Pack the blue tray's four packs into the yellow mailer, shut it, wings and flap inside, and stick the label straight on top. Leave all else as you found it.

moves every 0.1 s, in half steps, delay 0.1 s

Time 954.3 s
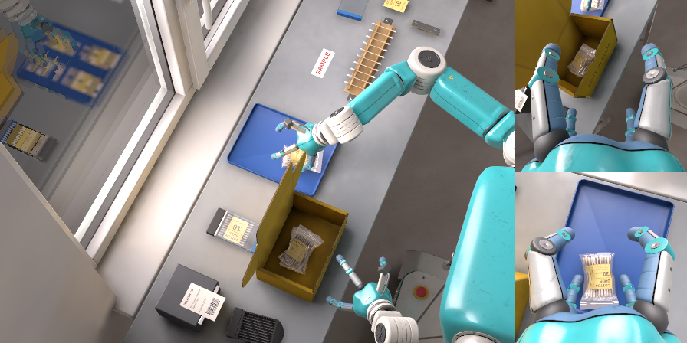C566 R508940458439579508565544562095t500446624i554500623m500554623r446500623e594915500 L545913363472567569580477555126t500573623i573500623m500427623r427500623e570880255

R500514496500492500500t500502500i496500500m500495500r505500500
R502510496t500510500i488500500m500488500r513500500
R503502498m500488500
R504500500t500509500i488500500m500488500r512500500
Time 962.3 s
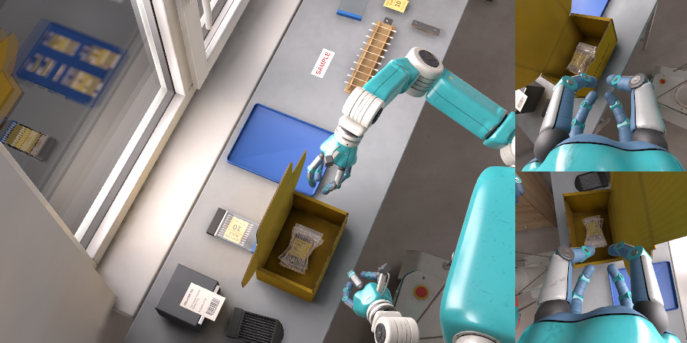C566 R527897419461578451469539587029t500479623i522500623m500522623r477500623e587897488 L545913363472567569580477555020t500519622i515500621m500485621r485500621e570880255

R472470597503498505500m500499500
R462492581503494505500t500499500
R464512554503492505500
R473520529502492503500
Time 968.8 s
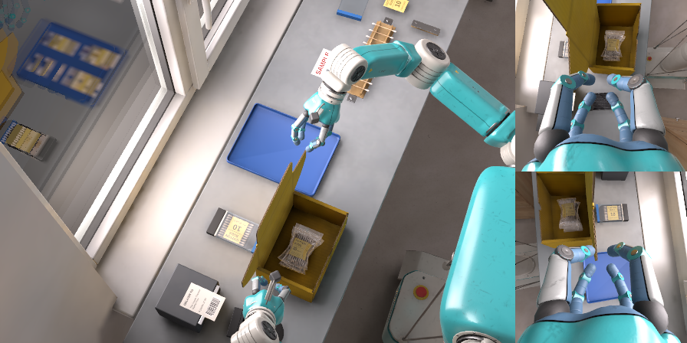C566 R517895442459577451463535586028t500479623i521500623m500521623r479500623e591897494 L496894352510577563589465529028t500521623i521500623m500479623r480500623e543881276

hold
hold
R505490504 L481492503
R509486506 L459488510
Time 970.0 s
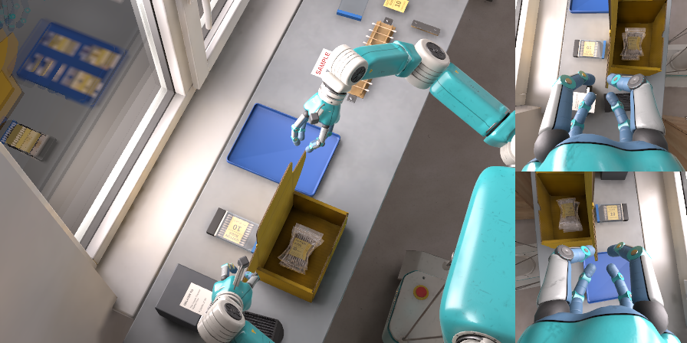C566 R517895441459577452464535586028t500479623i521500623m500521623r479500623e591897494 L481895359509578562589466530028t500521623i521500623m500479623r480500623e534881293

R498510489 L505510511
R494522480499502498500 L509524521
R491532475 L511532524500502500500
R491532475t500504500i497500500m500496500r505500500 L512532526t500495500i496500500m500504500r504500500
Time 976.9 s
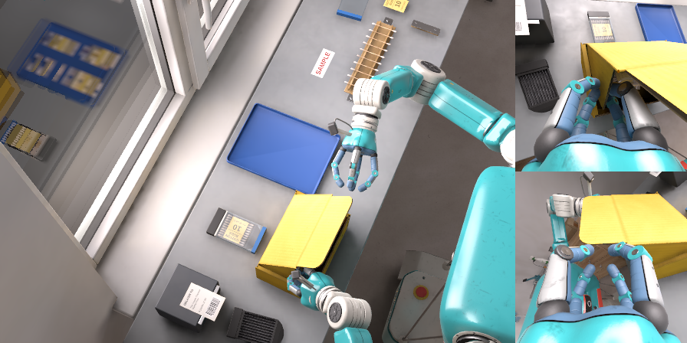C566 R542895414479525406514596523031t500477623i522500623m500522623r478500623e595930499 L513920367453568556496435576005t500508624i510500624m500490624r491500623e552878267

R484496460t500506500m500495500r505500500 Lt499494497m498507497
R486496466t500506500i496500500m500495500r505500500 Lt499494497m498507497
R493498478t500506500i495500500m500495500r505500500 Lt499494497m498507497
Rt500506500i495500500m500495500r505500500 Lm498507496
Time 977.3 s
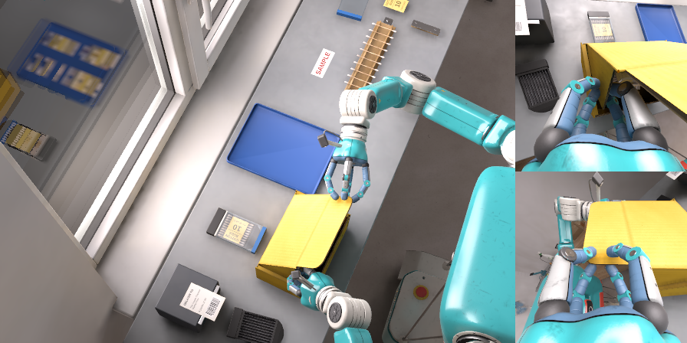C566 R538894406483523404512597521021t500483624i519500623m500518623r482500623e589929492 L513920367453568556496435576005t500508624i510500624m500490624r491500623e552878267

R502498499t500506500i495500500m500495500r505500500 Lm498507497
Rt500506500i495500500m500494500r505500500 Lt499494497m498507497
Rt500506500i495500500m500494500r506500500 Lt499494497m498507497
Rt500506500i495500500m500494500r506500500 Lm498507497
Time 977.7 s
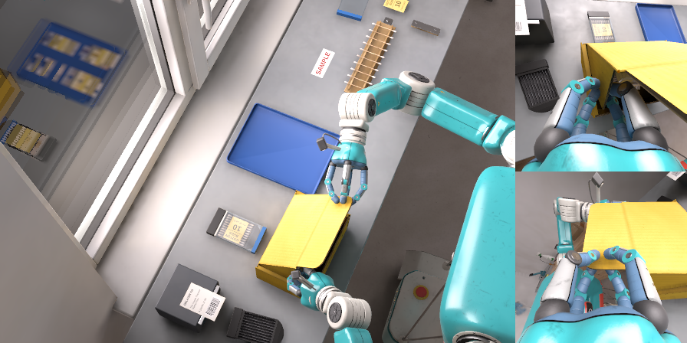C566 R538894405483523404512597521011t500489624i514500623m500514624r486500624e589929492 L513920367453568556496435576005t500508624i510500624m500490624r491500623e552878267

Rt500501499i495500500m500499499r501500499 Lm498507497
Ri495500500 Lm498507497
Ri494500500 Lm498507497
Rt500505498i497500498m500494498r506500498 Lm498507497
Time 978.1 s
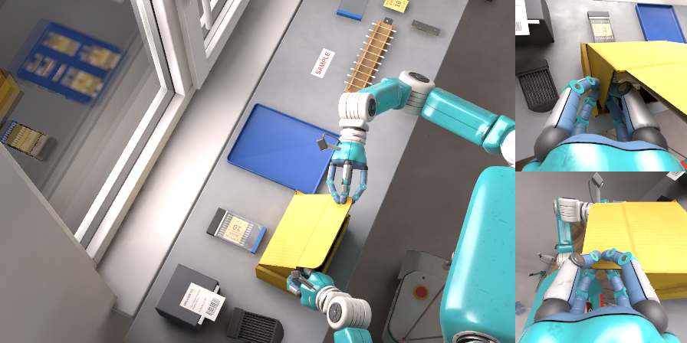C566 R538894405483523404512597521008t500491624i509500624m500512624r487500624e589929492 L513920367453568556496435576005t500508624i510500624m500490624r491500623e552878267

Rt500508497i492500495m500488495r512500495 Lt499495497i495500498m499505497r507500496
Rt500511495i487500491m500484492r517500492 Lt500498499i498500499m500502499r502500499
Ri485500491m500484492 Lt500501500i501500500m500499500r499500500
Lt500502500i502500500m500498500r498500500
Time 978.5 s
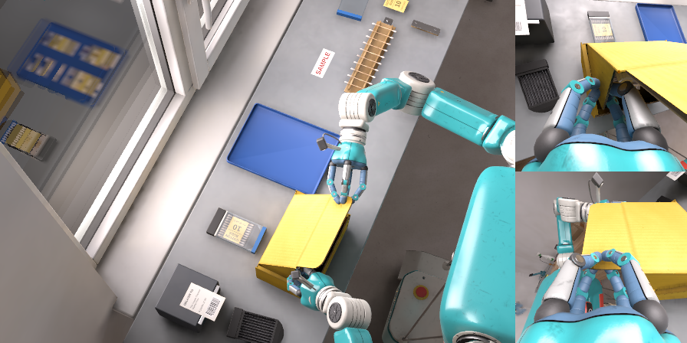C566 R538894405482523404512597521004t500493623i509500624m500511624r489500624e589929492 L513920367453568556496435576006t500509624i510500624m500490624r491500624e552878267

Ri487500492m500485492 Lt500504500i504500500m500496500r497500500
Lt500504500i505500500m500495500r495500500
Lt500511500i511500500m500489500r490500500
Lt500508499i509500499m500489499r492500499
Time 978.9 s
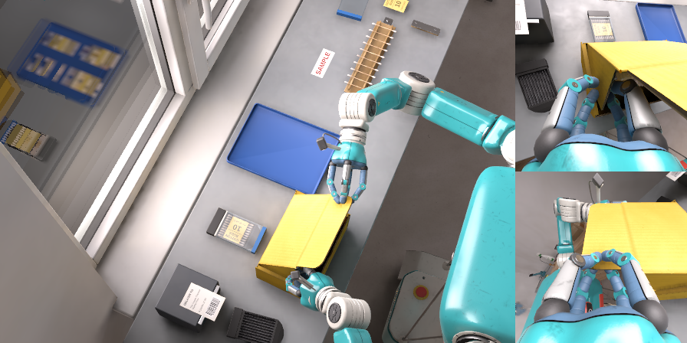C566 R537894405482523404512597521004t500493623i509500623m500511624r489500624e589930492 L513920367453569556496435576013t500513624i514500624m500486624r487500624e552878267

Li504500500m500492500r494500500
Lm500499500
Rt500510494m501485491 Li499500500r499500500
Rm501485491 L501498497m500503500
Rm501485491 L502494496
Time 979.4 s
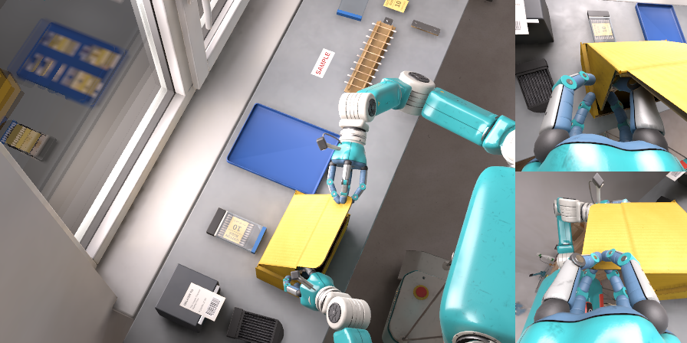C566 R537894405482523404512597521004t500493623i509500623m500511624r489500624e589930492 L513920367453568556496435576027t500520623i520500623m500479623r480500623e552878267

Rm502485492 L513482491
Rm502485492 L525470487
Rm502485492 L532460479
Ri488500493m502485492 L528460473
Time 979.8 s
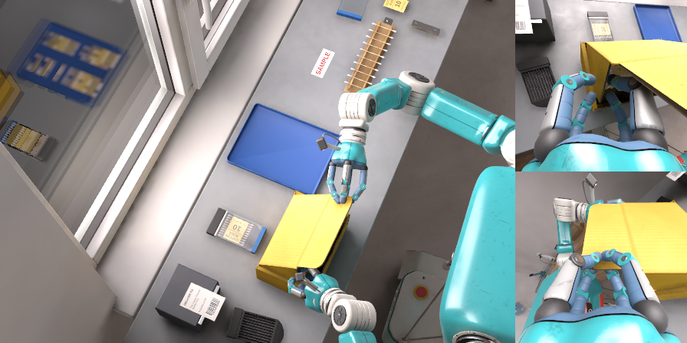C566 R537894405482523404512597521003t500493623i509500623m500511624r489500624e589930492 L516916365453568556496435576026t500520623i519500623m500480623r480500623e554878265

Rm502485491 L506470458
Rt501510495m502485491 L482482450500504500500t500504500i504500500m500496500r496500500
Rt501510494m502485491 L455484463499518503500t500512500i513500500m500487500r487500500
Rt501510494m503485491 L434482486499534506500t500519500i519500500m500481500r481500500
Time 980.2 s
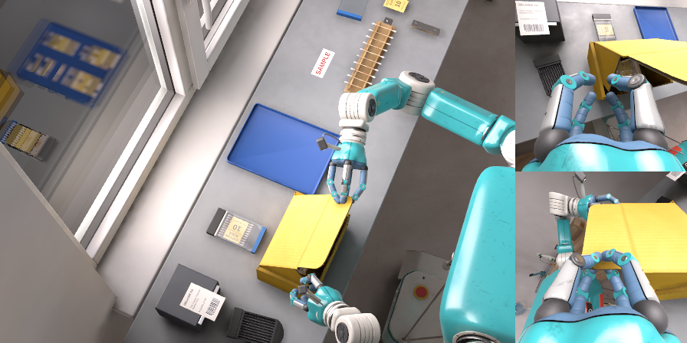C566 R538894405482523404512597521003t500493623i509500623m500510624r489500624e589930492 L515910356455568557498435576029t500522623i521500623m500479623r479500623e560882258

Rt501510494m503485491 L415480512497546507500
Rt501510494m503485491 L406482534497554509500i511500500m500489500
Rt501510494m503485491 L409486558499558513500
Rt501510494m503485491 L420492575499560513500
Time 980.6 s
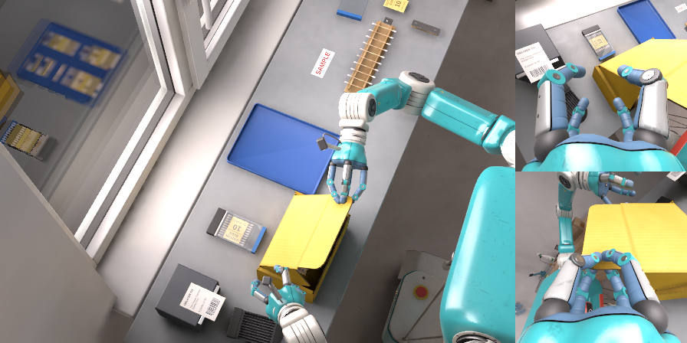C566 R538894405482522404512597521003t500494623i509500623m500510624r489500624e589930492 L494907363477567570533438571064t500539623i538500623m500462623r462500623e549881268

Rt501510494m503485491 L437496590498558511500
Rt501510494m503485491 L452502602498554511500
Rt501510494m503485491 L471510607500550512500
Rt501510494m503485491 L486516609499546510500e449522628
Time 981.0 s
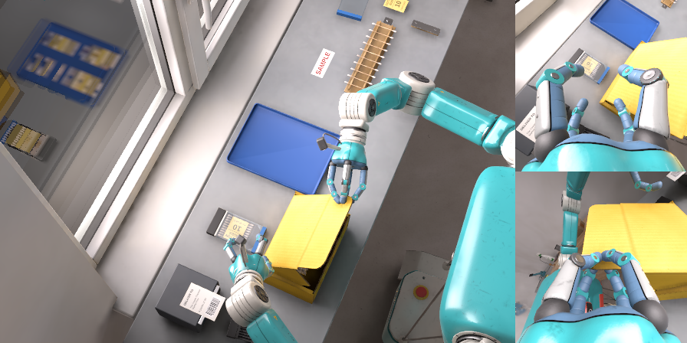C566 R538894405482522404512597521003t500494623i509500623m500510624r489500624e589929492 L484908385502568573563442552065t500540623i539500623m500461623r461500623e532885294

Rt501510494m503485491 L501522609499544510500e466522624
Rt501510494m503485491 L516524606499540510500e477524619
Rt501510494m503485491 L528532603500536507500e489524612
Rt501510494i489500494m504485491 L537536598499532506500
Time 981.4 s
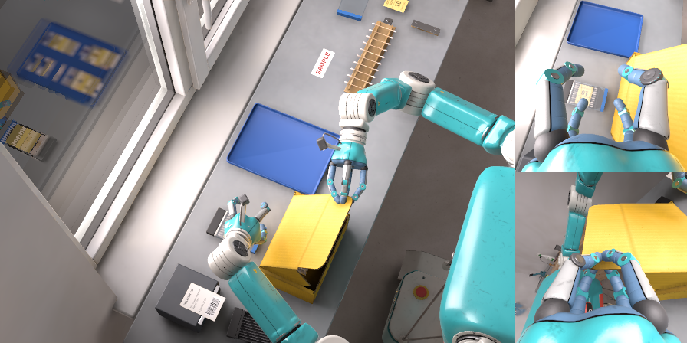C566 R538894405482522404512597521003t500494623i509500623m500510624r489500624e589929492 L488915408521569569579446530065t500540623i539500623m500461623r461500623e527890320

Rt501510494m504485491r514500492 L541538590499528506500
Rt501510494m504485491 L542540577499524506500
Rt501510494m504485491 L534534557500518504500
Rt501510494m504485491 L523526535499512503500
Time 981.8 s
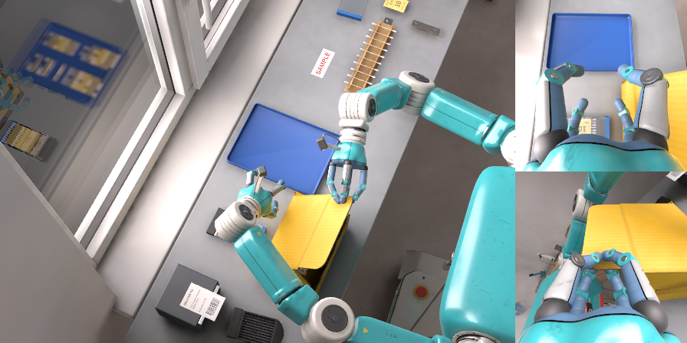C566 R538894405482522404512597521003t500494623i509500623m500510624r489500624e589929492 L496923424530570564585449516065t500540623i539500623m500461623r461500623e528894335

Rt501510494m504485491 L514512517
Rt501510494m504485491 L506502506
Rt501510494m504485491
Rt501510494m504485491
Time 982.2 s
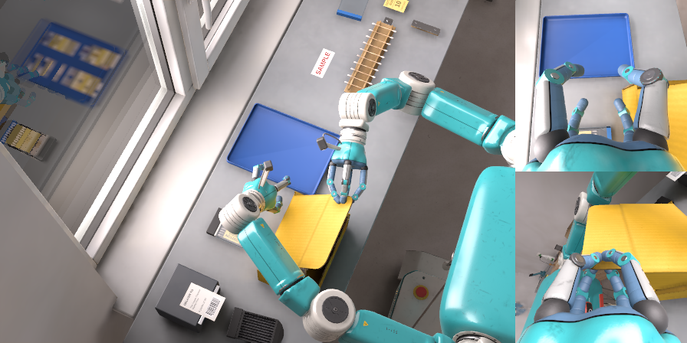C566 R538894405482522404512597521003t500494623i509500623m500510623r489500623e589929492 L498926427532571563586450513065t500540623i539500623m500461623r461500623e529896340

Rt501511494i487500493m504483490r515500492
Rt501512493i486500492m504482489r516500490 L505502492500496500500
Rt501512493m504482489 L509508485500494500500
R505500497505500508500t501512493m504482489 L507506486500494500500
R509504496511500521500t502512493m505482489
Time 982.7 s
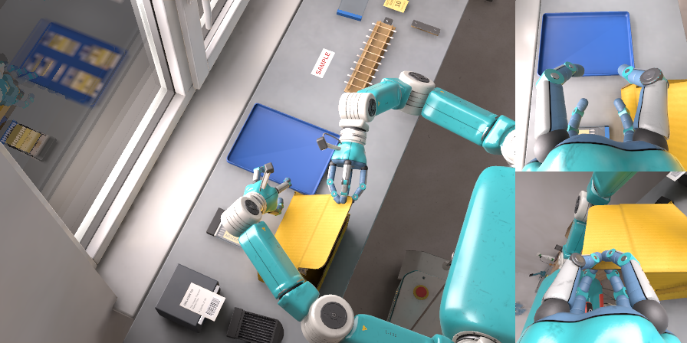C566 R538894405482522404512597521003t500494623i509500623m500510623r489500623e589930492 L499927425531571564585450515065t500540623i539500623m500461623r461500623e528896335

R513508494518500539500t502512493i485500492m505482489 L502496499
R513510494522500550500t502512493i483500490m505481489
R515514493525500553500t502513492m505481488r516500491
R516518492526500552500t501512493i485500490m504481488r513499493
